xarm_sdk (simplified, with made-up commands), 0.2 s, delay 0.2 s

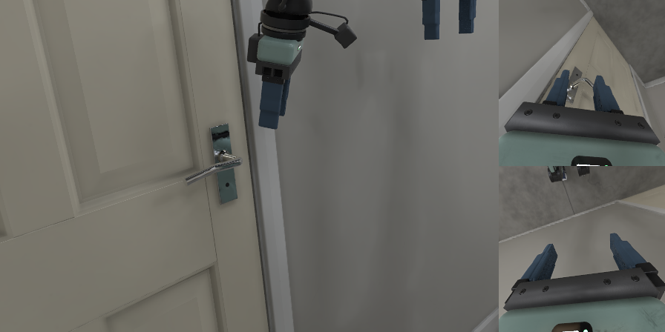R 293 50 1092, 0 0 -100, 0 100 0, 94. L 274 494 1016, 29 6 -96, -66 74 -15, 44. Camera -343 900 1166, 83 -47 -30, -52 -84 -11
right.set_servo_cartesian([293.3, 49.6, 1091.9, 180.0, 0.0, 180.0])
right.set_gripper_position(850)
left.set_servo_cartesian([273.9, 494.3, 1016.0, -170.9, 14.5, -136.1])
left.set_gripper_position(395)

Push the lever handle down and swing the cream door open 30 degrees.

left.set_servo_cartesian([278.8, 543.1, 999.2, -163.8, 18.1, -115.3])
